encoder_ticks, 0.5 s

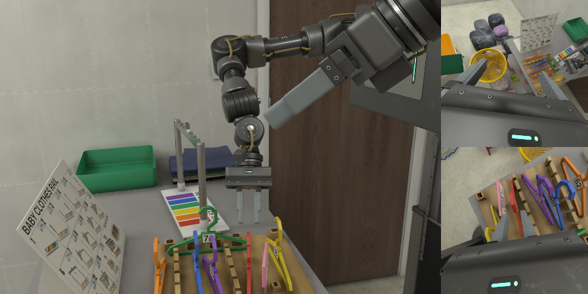R joints 85 16 -115 102 -32 -16 -84, 502 17 1014, 18 51 -84, 95 -33 1, 26. L joints 94 69 -58 88 -77 16 -103, 591 451 1379, 59 -49 -64, -64 -77 0, 110. Torso joints 917. Base. Camera 784 865 1472, -24 -92 -30, -97 26 -3
3013,2234,737,3209,1688,1863,1088,26,3118,2837,1385,3050,1167,2233,871,110,917,0,0,2048

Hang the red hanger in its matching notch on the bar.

2940,2199,723,3110,1737,1876,1023,26,3118,2838,1386,3051,1167,2233,871,110,917,0,0,2048
